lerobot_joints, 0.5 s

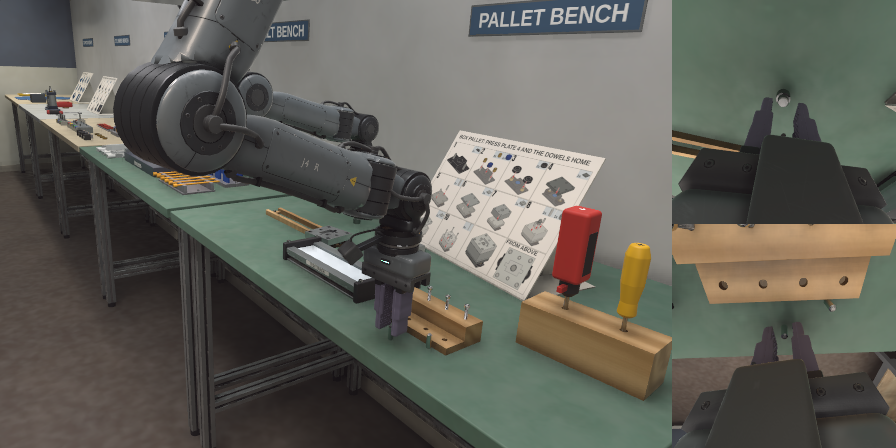R joints -37 5 -8 113 4 -76 -3, 199 -217 29, 0 0 -100, 15 -99 0, 22. L joints 21 4 7 60 -7 -82 7, 541 313 51, 0 0 -100, 13 -99 0, 28. Torso joints 624. Base. Camera -308 -756 408, 56 77 -29, 81 -58 4
{"right_j1.pos": -36.8, "right_j2.pos": 5.1, "right_j3.pos": -8.5, "right_j4.pos": 112.8, "right_j5.pos": 4.3, "right_j6.pos": -75.9, "right_j7.pos": -3.1, "right_grip.pos": 23, "left_j1.pos": 21.1, "left_j2.pos": 3.8, "left_j3.pos": 6.8, "left_j4.pos": 60.4, "left_j5.pos": -6.7, "left_j6.pos": -81.6, "left_j7.pos": 6.5, "left_grip.pos": 30, "t1.pos": 624.1, "forward.pos": 0.0, "left.pos": 0.0, "turn_left.pos": 0.0}

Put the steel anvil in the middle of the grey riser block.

{"right_j1.pos": -37.1, "right_j2.pos": 5.3, "right_j3.pos": -8.5, "right_j4.pos": 113.9, "right_j5.pos": 4.4, "right_j6.pos": -76.6, "right_j7.pos": -3.0, "right_grip.pos": 0, "left_j1.pos": 21.1, "left_j2.pos": 3.8, "left_j3.pos": 6.8, "left_j4.pos": 60.4, "left_j5.pos": -6.7, "left_j6.pos": -81.6, "left_j7.pos": 6.5, "left_grip.pos": 30, "t1.pos": 624.2, "forward.pos": -0.1, "left.pos": 0.0, "turn_left.pos": 0.0}
